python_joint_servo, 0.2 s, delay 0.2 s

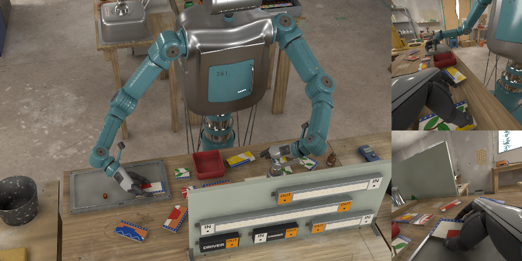R joints 9 44 15 67 107 -67 -23, 467 -439 26, 12 81 -58, 99 -9 8, 32, tips 17 15 124, 16 79 125, 6 45 62. L joints 68 18 -71 55 111 -89 -52, 437 79 32, -59 4 -81, 7 100 0, 49, tips 15 -2 124, 15 -91 126, 6 -43 75. Torso joints 283. Base. Camera 1663 -593 1381, -72 21 -67, 28 96 -1
right.servo_j([0.165, 0.760, 0.269, 1.163, 1.873, -1.167, -0.393])
right.gripper.move(0.032)
right.move_thumb(0.017, 0.015, 0.124)
right.move_index(0.016, 0.079, 0.125)
right.move_middle(0.006, 0.045, 0.062)
left.servo_j([1.188, 0.315, -1.238, 0.959, 1.932, -1.561, -0.901])
left.gripper.move(0.049)
left.move_thumb(0.015, -0.002, 0.124)
left.move_index(0.015, -0.091, 0.126)
left.move_middle(0.006, -0.043, 0.075)
torso.move(0.283)
base.move(0.000, 0.000, 0.000)

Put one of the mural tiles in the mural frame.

right.servo_j([0.166, 0.757, 0.266, 1.161, 1.870, -1.166, -0.395])
right.gripper.move(0.018)
right.move_thumb(0.016, 0.015, 0.124)
right.move_index(0.015, 0.079, 0.125)
left.servo_j([1.211, 0.353, -1.219, 1.022, 1.919, -1.548, -0.893])
left.move_thumb(0.015, -0.003, 0.125)
